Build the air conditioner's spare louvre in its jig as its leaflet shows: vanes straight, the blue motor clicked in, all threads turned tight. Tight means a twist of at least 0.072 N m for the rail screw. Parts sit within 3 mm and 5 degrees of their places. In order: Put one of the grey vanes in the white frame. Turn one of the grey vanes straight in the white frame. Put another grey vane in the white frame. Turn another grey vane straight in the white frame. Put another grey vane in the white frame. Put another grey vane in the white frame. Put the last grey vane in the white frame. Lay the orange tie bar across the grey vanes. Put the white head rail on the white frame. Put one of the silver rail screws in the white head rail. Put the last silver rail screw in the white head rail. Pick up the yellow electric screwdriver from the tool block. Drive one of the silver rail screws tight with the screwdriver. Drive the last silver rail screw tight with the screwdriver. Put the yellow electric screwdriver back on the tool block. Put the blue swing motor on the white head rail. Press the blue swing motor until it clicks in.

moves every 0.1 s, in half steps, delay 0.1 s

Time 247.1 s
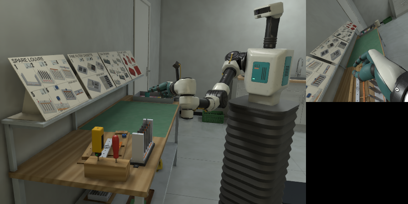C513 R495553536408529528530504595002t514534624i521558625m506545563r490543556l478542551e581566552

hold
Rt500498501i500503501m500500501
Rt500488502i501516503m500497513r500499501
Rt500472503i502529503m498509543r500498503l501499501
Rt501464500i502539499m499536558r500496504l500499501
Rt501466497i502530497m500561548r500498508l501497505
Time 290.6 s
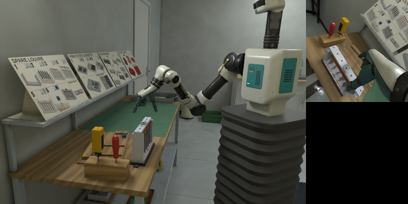C513 R487584552499600498405499469072t515488623i516606624m506544575r491540566l479539559e563586593

B482474529
B484478526
B487481522
B490485517
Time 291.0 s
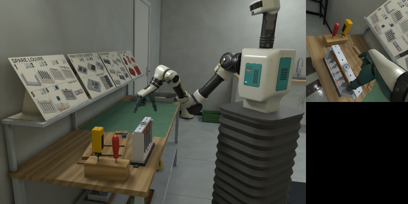C513 R487584553500600498408499461072t515488623i516606624m506544575r491540566l479539559e558586601

B492488513
B494493509
hold
hold
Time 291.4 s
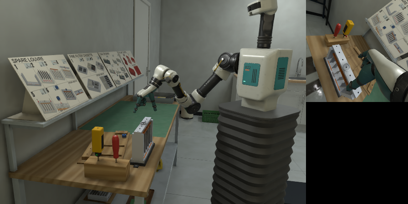C513 R487584553500600498409499458072t515488623i516606624m506544575r491540566l479539559e557586603

hold
hold
hold
hold
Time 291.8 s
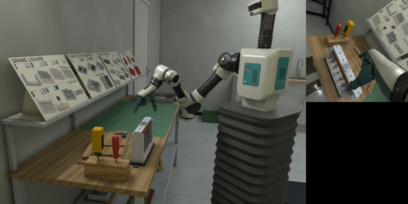C513 R487584552500600498409499458072t515488623i516606624m506544575r491540566l479539559e557586604

hold
hold
hold
hold
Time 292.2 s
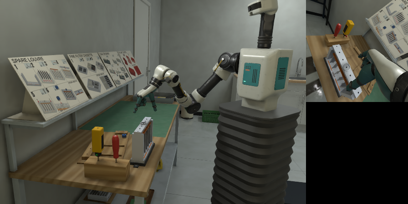C513 R487584553500600498409499458072t515488623i516606624m506544575r491540566l479539559e557586604

hold
hold
R498500504t500503501i500497501
R480518528501498499500t500515501i499483500
R458538554503496497500t500515501
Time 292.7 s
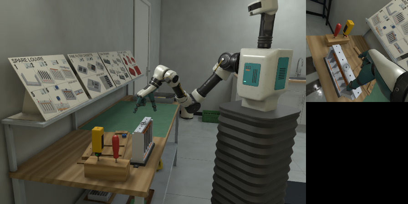C513 R487584553500600498409499458070t515489624i516604624m506544575r491540566l479539559e557586605

R447548572503496497500i500487495
R446550579501496499500t500507495i501487483
R449550577500496500500t500510488i501489484
R450550578500496500500t500511483i501490488
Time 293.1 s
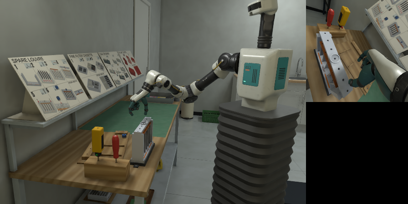C513 R475596570502600501411502455038t516508620i516578611m506544575r491540566l479539559e556571628

R454550577500496500500t500510486i501490497
R454552580500496500500t501511492i501488500
R456554581t501510497i501490500
R458554581500498500500t502512499i501495500
